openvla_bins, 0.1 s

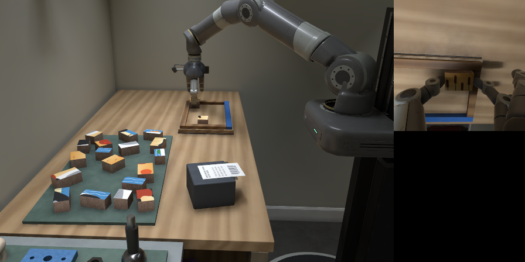R -11 -152 1648, 0 91 40, 4 -40 91, 62, tips 0 -44 176, 30 116 164, 0 41 178, -30 120 161. Base. Camera 527, 0 -93 -37

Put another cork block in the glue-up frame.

128 129 128 128 128 128 80 128 128 128 128 127 129 128 128 128 128 127 128 128 128 128
